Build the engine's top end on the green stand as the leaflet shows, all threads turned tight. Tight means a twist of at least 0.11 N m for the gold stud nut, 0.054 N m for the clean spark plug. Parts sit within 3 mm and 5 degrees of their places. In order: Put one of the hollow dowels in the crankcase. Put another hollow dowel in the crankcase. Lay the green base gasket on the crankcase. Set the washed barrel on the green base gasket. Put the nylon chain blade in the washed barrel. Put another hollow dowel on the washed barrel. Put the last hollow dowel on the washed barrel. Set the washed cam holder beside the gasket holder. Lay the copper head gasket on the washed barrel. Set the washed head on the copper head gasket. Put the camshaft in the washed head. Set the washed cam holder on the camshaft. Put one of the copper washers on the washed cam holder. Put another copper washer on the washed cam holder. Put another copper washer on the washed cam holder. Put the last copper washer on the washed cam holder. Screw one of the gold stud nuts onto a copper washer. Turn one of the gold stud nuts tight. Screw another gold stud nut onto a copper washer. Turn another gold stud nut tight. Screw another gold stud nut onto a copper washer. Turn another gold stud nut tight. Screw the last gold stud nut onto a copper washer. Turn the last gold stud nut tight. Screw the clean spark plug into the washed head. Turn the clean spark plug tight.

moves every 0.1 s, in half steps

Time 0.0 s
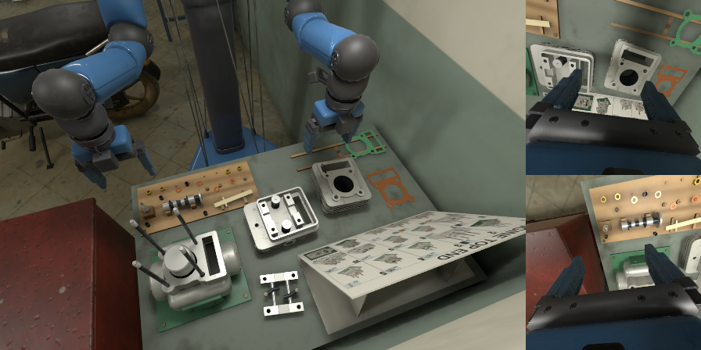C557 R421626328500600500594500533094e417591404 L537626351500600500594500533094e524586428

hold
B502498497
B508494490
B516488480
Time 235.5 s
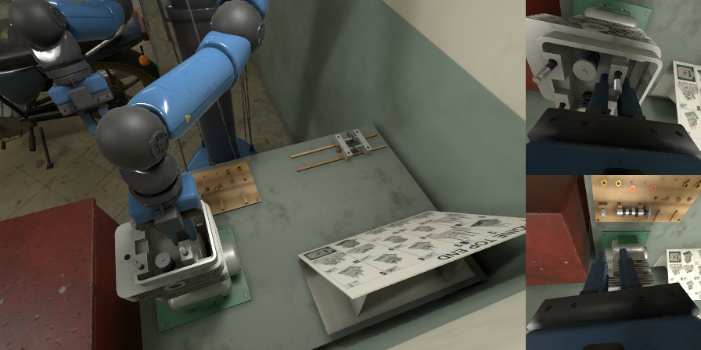C557 R414612342522591464586500551021e397586439 L461616289504599485595500531019e485566373

L498498504
L497496503
L497492503
hold
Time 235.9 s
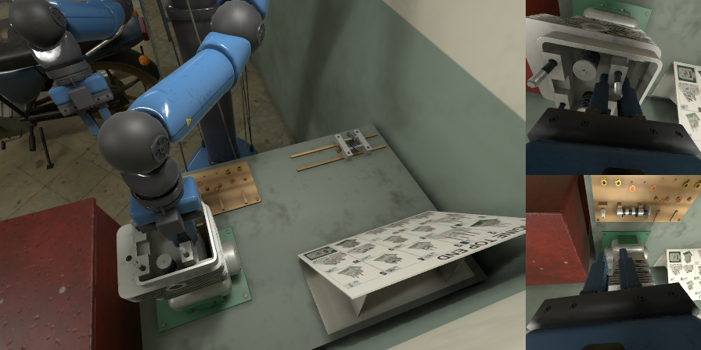C557 R414612343522591464586500552021e397586439 L461617289504599486595500531019e485566373

hold
hold
L498498504500500500510
L498498504500500500509
hold
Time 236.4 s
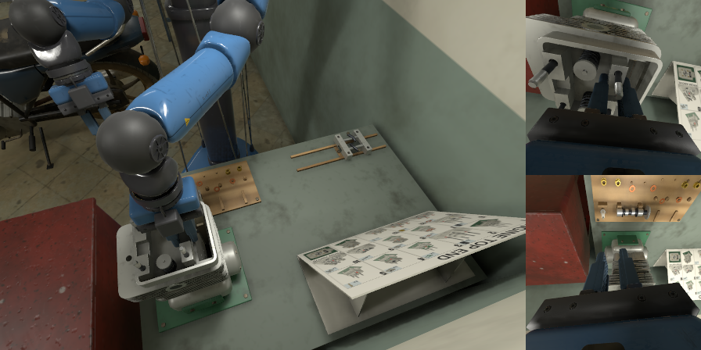C557 R414612343522591464586500551021e397586439 L461617289505599486595500531027e485566373

hold
hold
hold
hold
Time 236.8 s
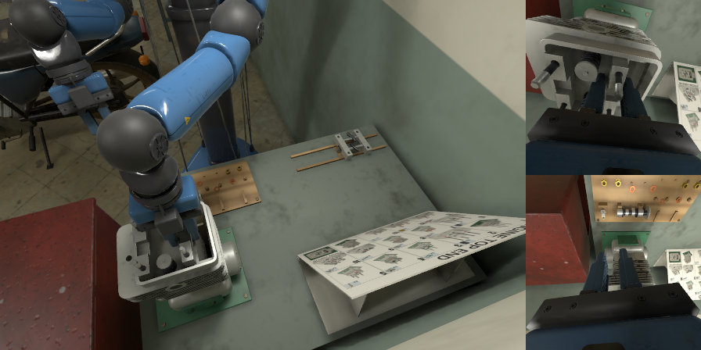C557 R414612343522591464586500551021e397586439 L461617289504599486595500531028e485566373

hold
hold
L499500502
hold
hold
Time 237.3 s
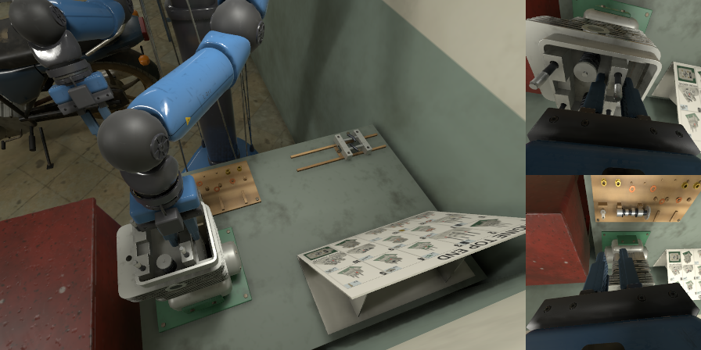C557 R414612343522591464586500551021e397586439 L461617290504599486595500531028e485566373

hold
hold
L501500498
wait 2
L502500501
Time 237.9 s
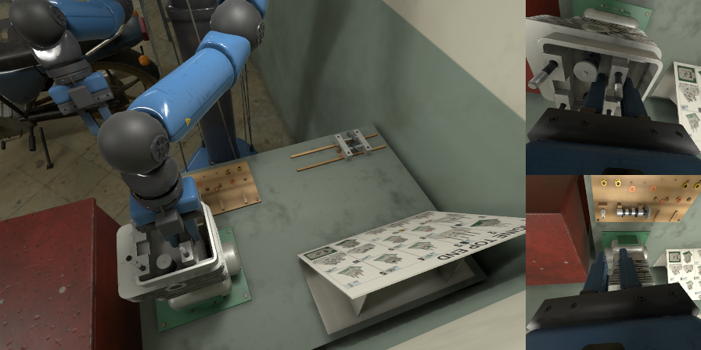C557 R414612343522591464586500551021e397586439 L461618289504599486595500531028e485566373

hold
L500500500
R504506500500500500497 L500492500
R513516499502502501500 L500476500
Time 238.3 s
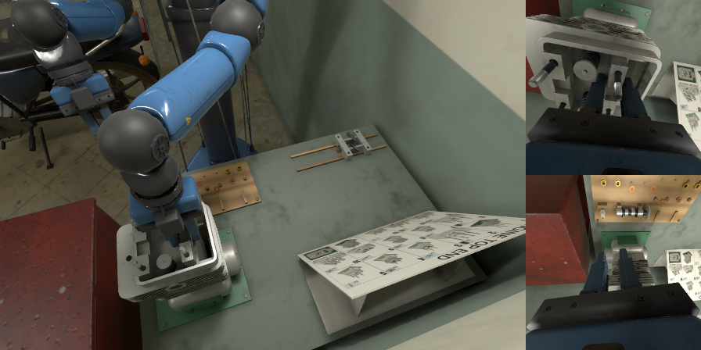C557 R415613343522591464586500551021e397586439 L461616289504599486595500531028e485566373

R527532498505504504500 L502462501
R543552494509506506500 L506450502
R555566492511510505500 L519454506
R561570493513512505500 L539468511
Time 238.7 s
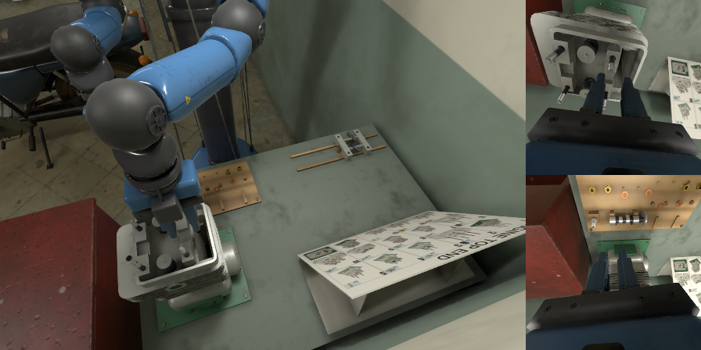C557 R423623342517593469588500547018e393587435 L463607290504599486595500531028e486566372

R563572493513510505500 L551484518497504501500
R563574493513510505500 L555492524496510500500
R562574495511510505500 L556500532492516499500
R562572495511510505500 L556506538487524499500
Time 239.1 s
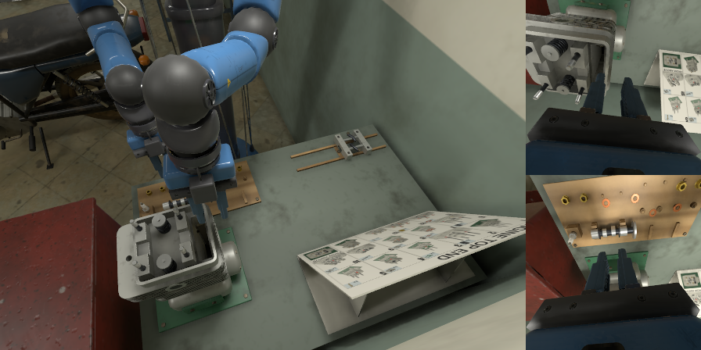C557 R437640340510597477592500539018e393589424 L475605295503598481597502524028e492573380

R559570494513510505500 L556510542486528498500
R557566493514510503500 L558510543486530498500
R547554495510508502500 L556510542485530500500
R534538496506506502500 L558512543483530500500
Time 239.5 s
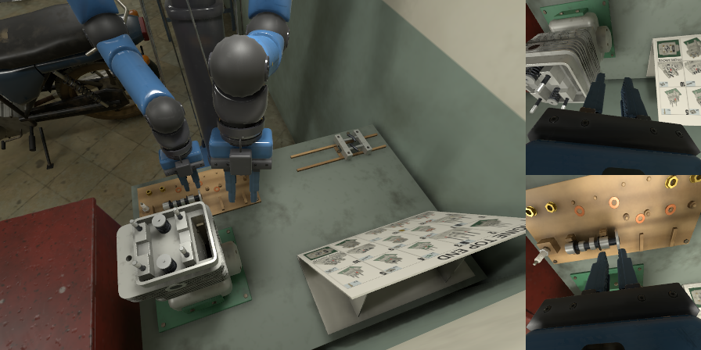C557 R450655339505599486595500532018e400589412 L488607305498595470600503501028e500582395

R518520499 L556510542484530498500
R506506500502500501500 L552508543486530498500
L544506535487524499500
L531506525492516499500
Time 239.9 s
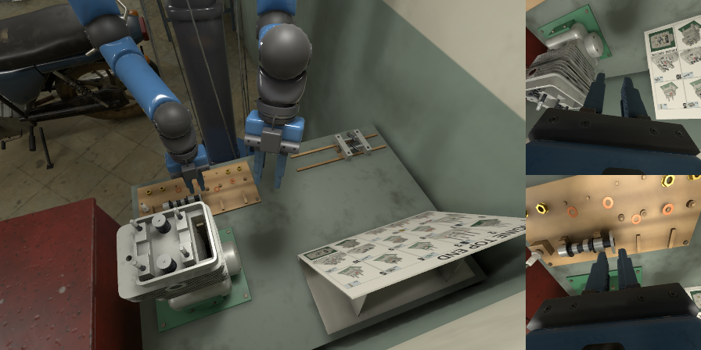C557 R452658339504599487595500531018e402589410 L500610315490591460597500477028e505587411

L516504513496508500500
hold
hold
hold
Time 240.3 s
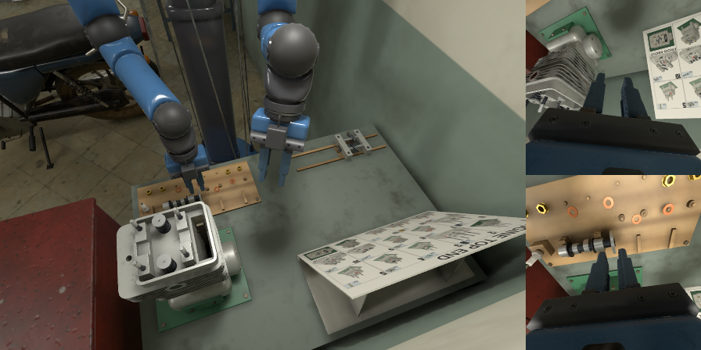C557 R452658339504599487595500531018e402589410 L501610316489590459597500475028e506588414

hold
R499514502
R500528500
R501532498
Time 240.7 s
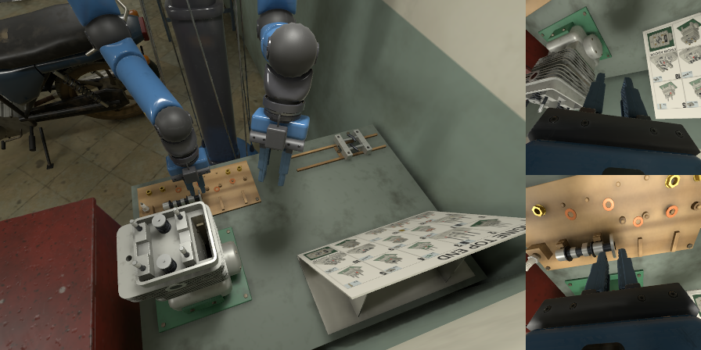C557 R452662339504599487595500531018e402589409 L501610316489590459597500475028e506588413

R500532500
R500526500
R500518500
R500510500
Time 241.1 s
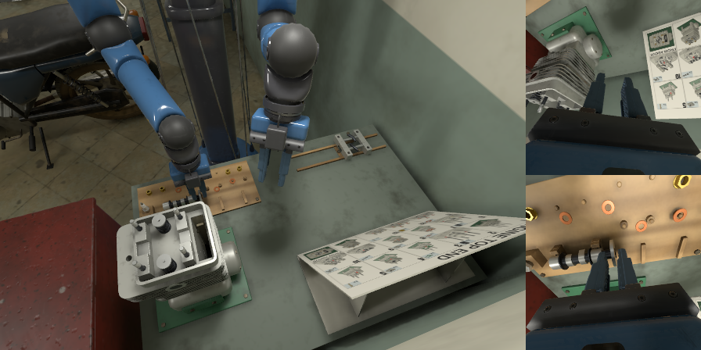C557 R452667339504599487595500531018e403589408 L501610316489590459597500475028e506588413

hold
hold
hold
R500502500501502498482
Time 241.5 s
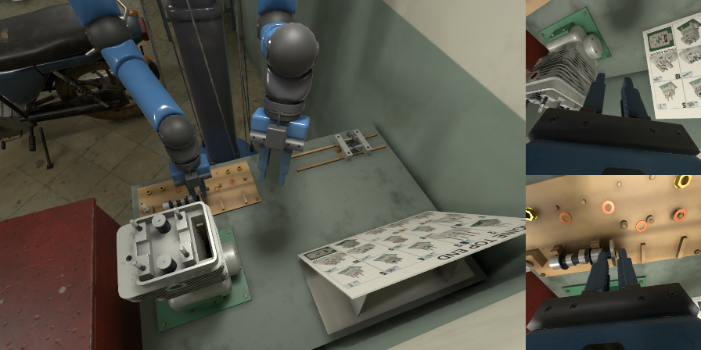C557 R452667339504599487595500531018e403589408 L501610316489590459597500475028e506588413

hold
R499504502500500500500
R501504503
hold
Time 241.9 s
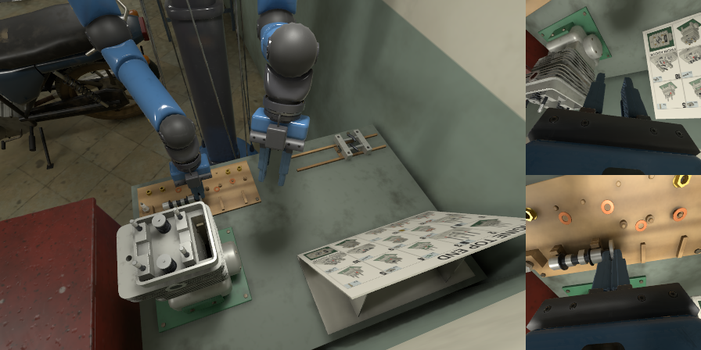C557 R452667339504599486595501530005e403589408 L501610316489590459597500475028e506588413

L500500500
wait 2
R499488502
R500470500
R506454491
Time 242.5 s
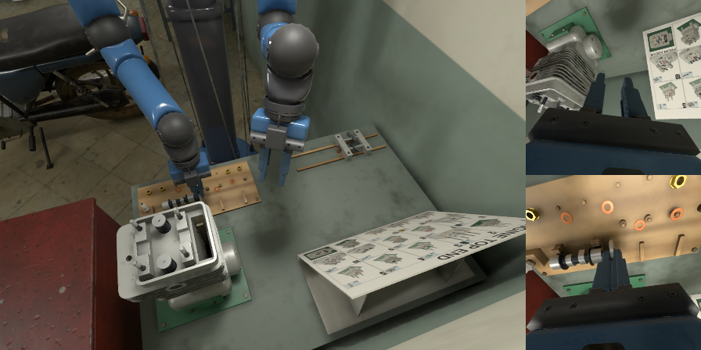C557 R452664339505599487595500531005e403589409 L501610316489590459597501475028e506588414

R513444488500500500500
R526434478
R536426469500502500500
R542418465498504499500
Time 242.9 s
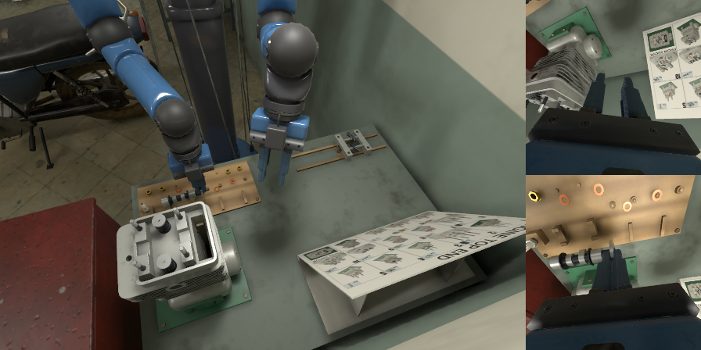C557 R458650334505599487595499530005e406589405 L501610316489590459597500475028e506588414

R542410465496504500500
R539406468495506502500
R535402471493508501500
R531400472492508499500
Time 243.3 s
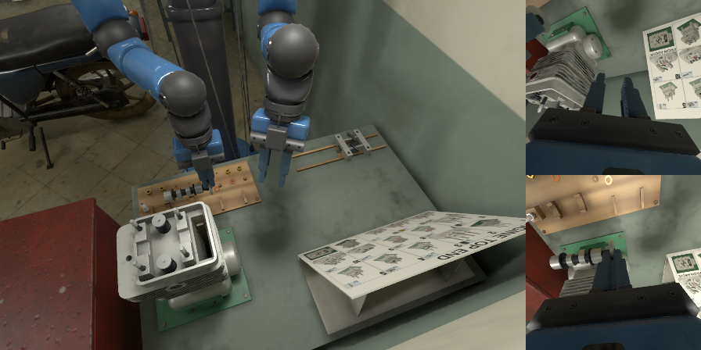C557 R466630327504598483597500525005e413586397 L501610316489590459597500475028e506588414

R525398469492510499500
R521398465489512500500
R517400459489512500500
R510406450492510499500
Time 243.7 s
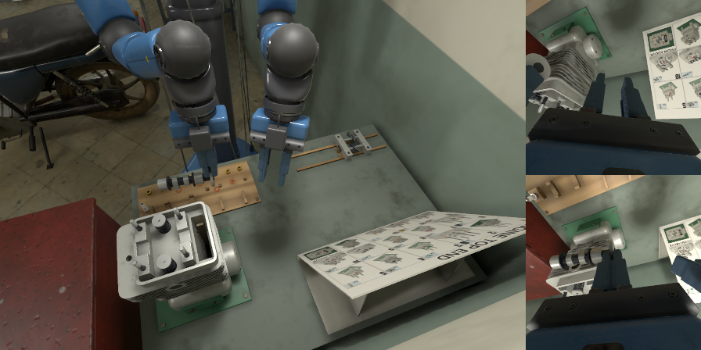C557 R471610321504597477598501518005e421583389 L501610316489590459597500475028e506588414

R503412441494508500500
R497430428499500502500
R492450415505492504500
R485474414512484503500
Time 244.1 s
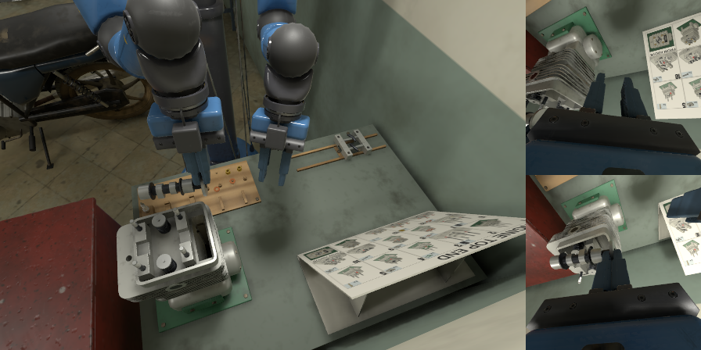C557 R471592303503597476599501516005e428574374 L501610316489590459597500475028e506588414

R482494422516478502500
R483502446512480503500
R488502471508486501500
R495502491
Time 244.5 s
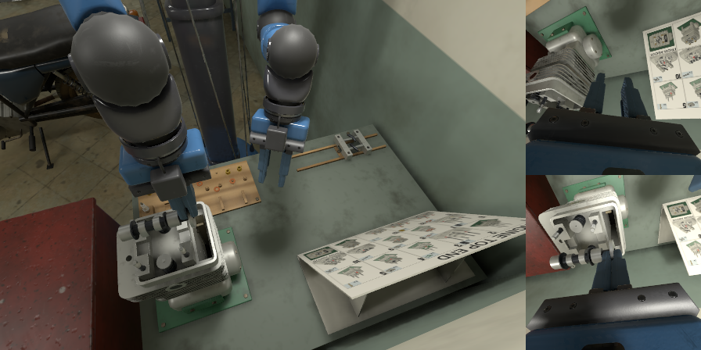C557 R468592291504599486596500529005e429566362 L501610315489590459597500475028e506588414

hold
L501498503
hold
R500498500
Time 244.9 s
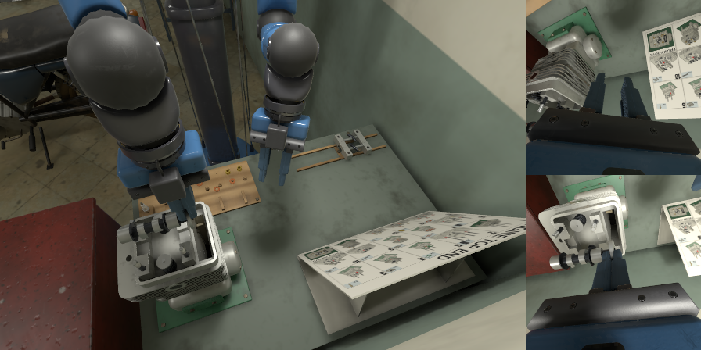C557 R468592290505599486595500530005e429566362 L501610316489590459597500475028e506588414

hold
R500504500
R500516500499500502500
R499532502498500504500
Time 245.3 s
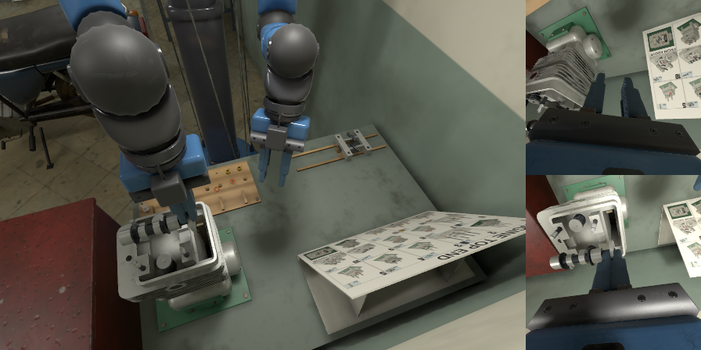C557 R468594290504599487595500530005e429566362 L501610316489590459597500475028e506588414

R499544502498500504500
R500544500498500504500
R500534500
R500526500
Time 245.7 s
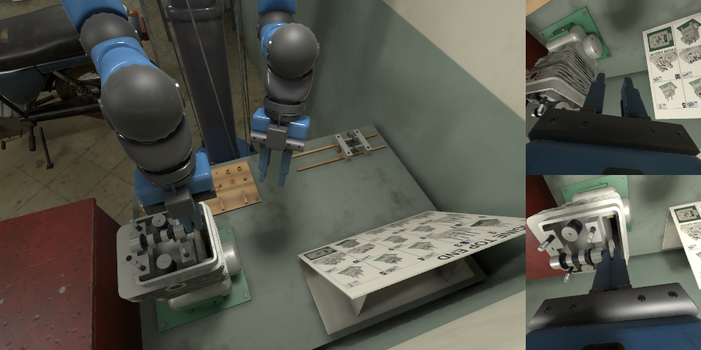C557 R468604290502599486595502531005e428568364 L501610316489590459597500475028e506588414

R499520502
R499518502
R499514502
R500508500
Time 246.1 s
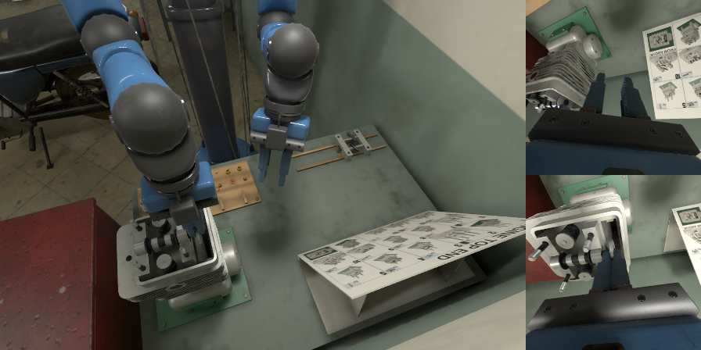C557 R468608290502599486595502530005e427569365 L501610316489590459597500475028e506588414

hold
hold
hold
R500504500500500500510
R500504500500500500507
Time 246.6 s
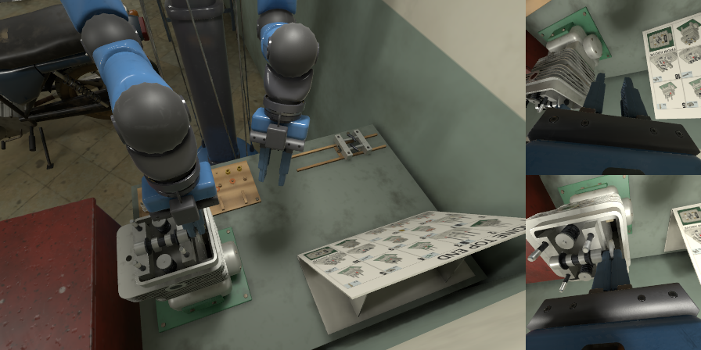C557 R468608290502599486595502530005e427569365 L501610316489590459597500475028e506588414

hold
hold
hold
hold
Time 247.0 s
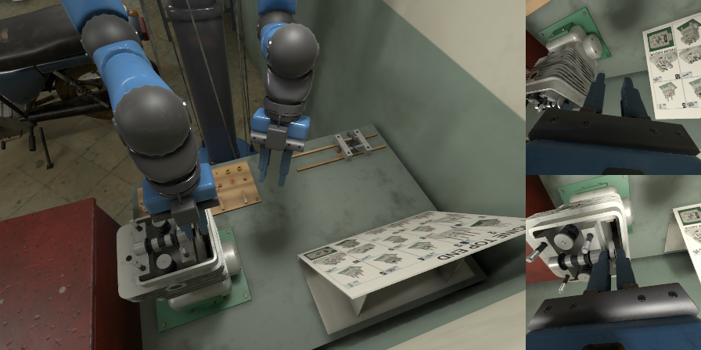C557 R468609290502599486595502530015e427569365 L501610316489590459597500475028e506588414

hold
hold
hold
hold
hold
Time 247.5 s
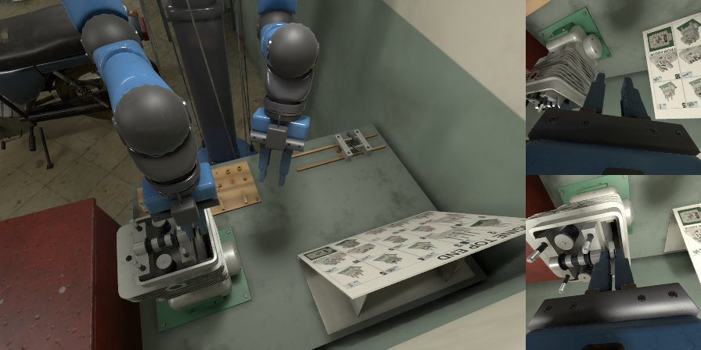C557 R468609290502599486595502530012e427569365 L501610316489590459597500475028e506588414

R500484500 L511508511503498499540
R500466500 L524518525504496500540
R497448503 L543530543504492502540
R493442508 L558542558506488500540
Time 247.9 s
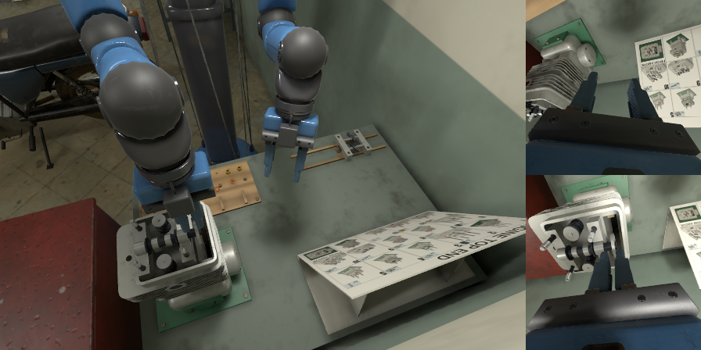C557 R467601290502599486595502530012e428568364 L508615323491592461598502480056e506589419

R481458525498498499500 L566546566508486501540
R466478542496494498500 L569548569508486501531
R447496556491490496500 L569550569509484499500
R434508566488488493500 L567550568509484499500
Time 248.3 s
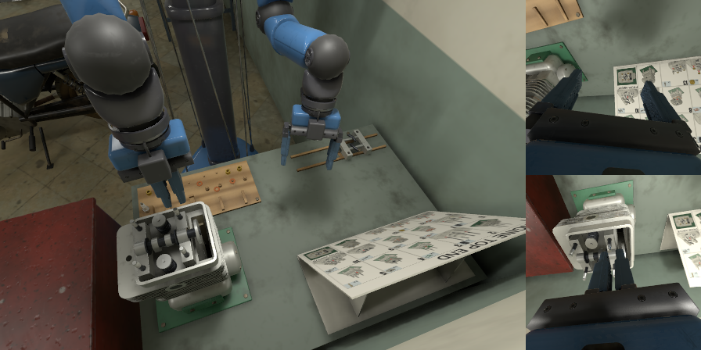C557 R459597300506598480593502536012e423575371 L524626338494594466600503491094e505589431

R428516570490486492500 L566550570509486499500
R428520570491486494500 L568550571510484497500
R430526571493486495500 L569550569510484497500
R431534569493486495500 L569550569509484499500
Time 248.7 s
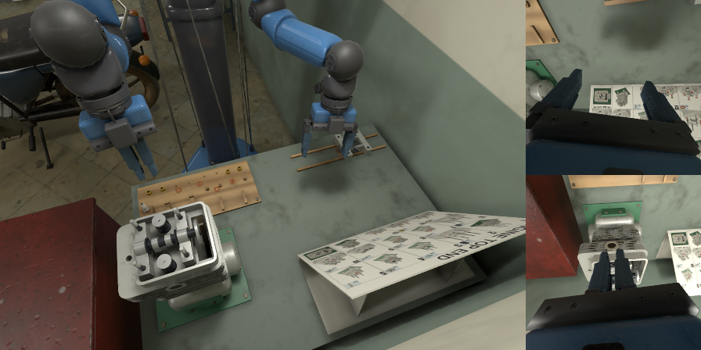C557 R443601316513596475589499545012e409585390 L539637354498596472600503503094e501589438

R437542559488488493500 L569550569509484499500
R447544550484490491500 L568550571509484499500
R464534535483492493500 L566548570509484499500
R480520518487496495500 L568550571510484497500
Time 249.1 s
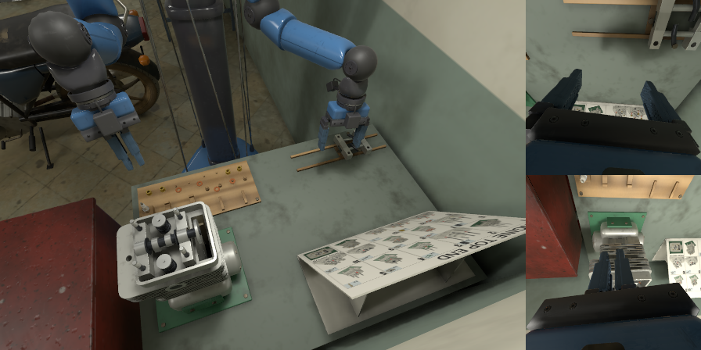C557 R432610325521591465586500552012e399589413 L553649370500597478599503516094e497589439

R493510506 L569550569510484497500
R500504500498500499500 L569550569510484497500
L567548568510484497500
L560544565507486499500
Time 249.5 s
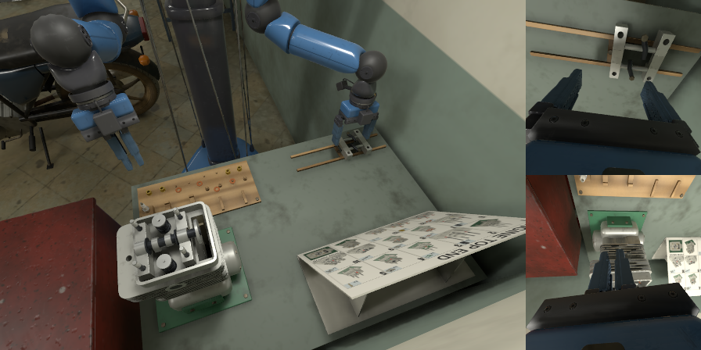C557 R432610325522591464585500552012e398589417 L567660385503599484596502527094e497589435

L546532551505490498500
L532520532505494498500
L516510515
L505502504
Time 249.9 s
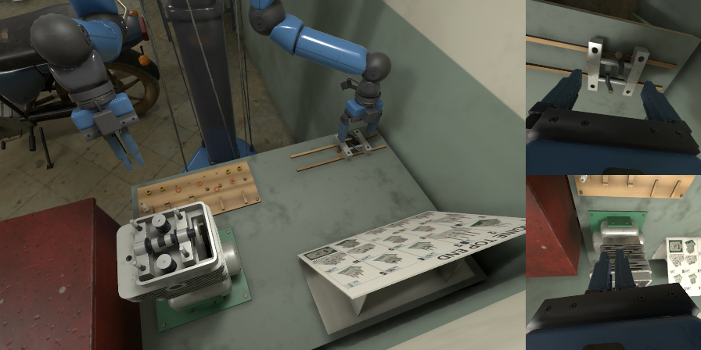C557 R432610325522591464586500552012e398589417 L573664391504599486595501531094e500589432

hold
hold
L501514498
L503528499
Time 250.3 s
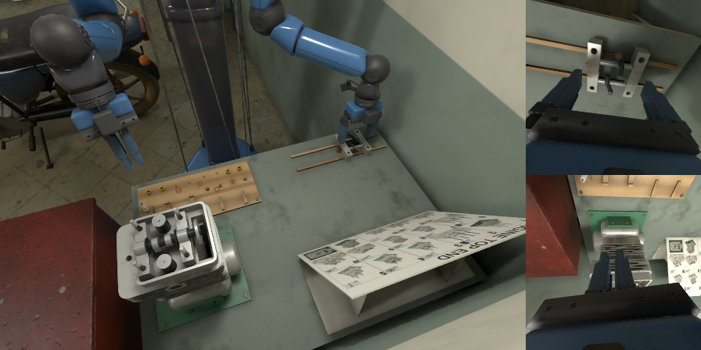C557 R432610325522591464586500552012e398589417 L573666391504599487595500531094e500589432

L501536498
L501538498500498500500
L500530500
L500520500
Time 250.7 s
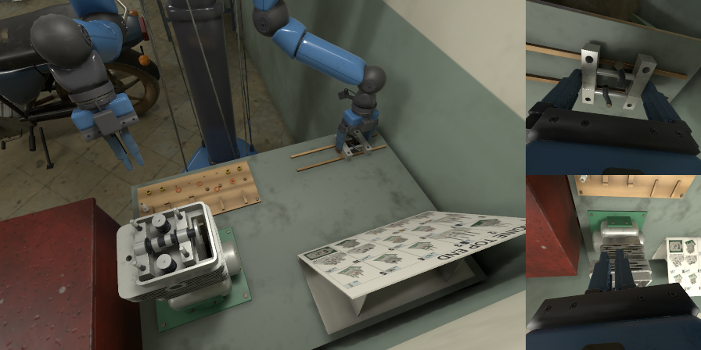C557 R432610325522591464586500552012e398589417 L573673391504599487595500532094e502589431

L500510500
hold
hold
L500500500500500500460
L500500500500500500460
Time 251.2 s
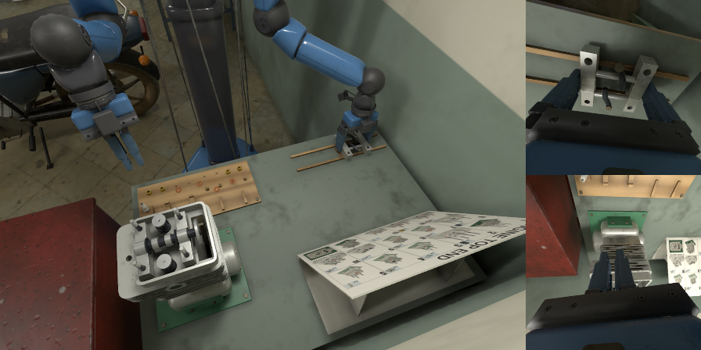C557 R432610325522591464586500552012e398589417 L573674391504599487595500532094e503589431

L500498500500500500460
L499498502500500500460
L500498500500500500490
L500498500500500500490
L500498500500500500490
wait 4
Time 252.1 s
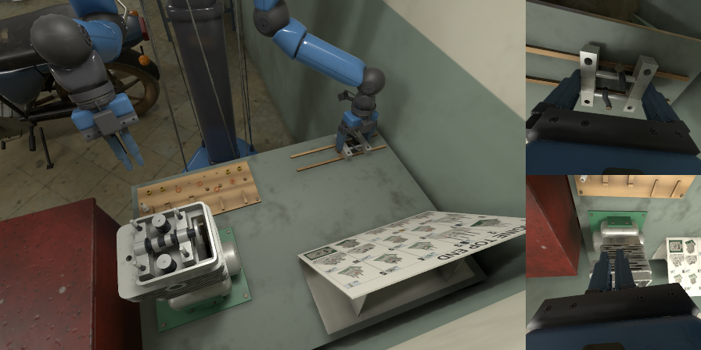C557 R432610325522591464586500552012e398589417 L573674391504599487595500532091e503589431

L500484500
L499468497
L493462486
L483460472499502502500
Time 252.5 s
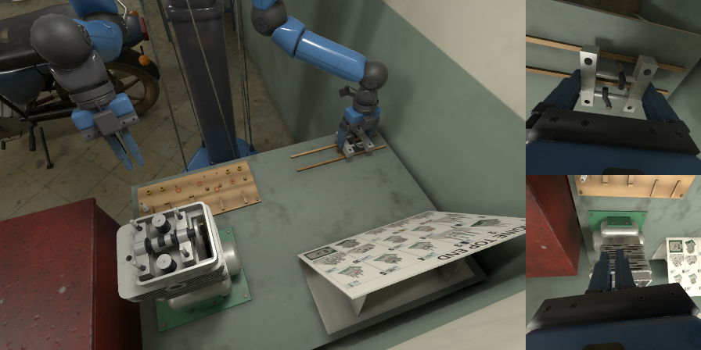C557 R432610325522591464586500552012e398589417 L572668389504599487595500532091e501589432

L471460449500504504500
L462460428500504504500
L458458418500504504500
L455456415500504504500
